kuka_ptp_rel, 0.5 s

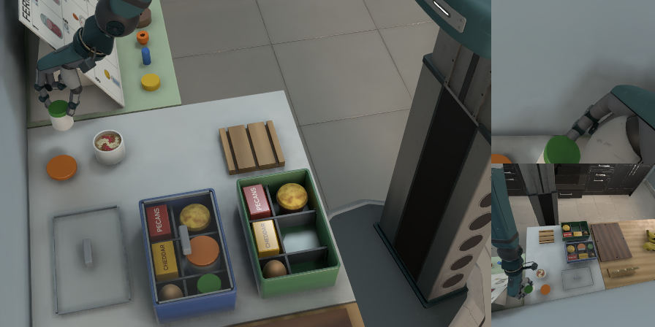R joints 22 80 70 -10 29, 707 -229 106, 22 22 -95, 71 -70 0, 21, tips 18 21 124, 17 69 125, 6 45 63. Torso joints 942. Camera 725 746 1076, -24 -57 -78, -93 38 0

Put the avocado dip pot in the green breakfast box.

PTP_REL {A1 -7.05, A2 -8.99, A3 19.24, A4 -9.66, A5 -0.22}
GRIP(5.4)
SET_thumb({thumb_x -1.5, thumb_y 0.3, thumb_z 0.2})
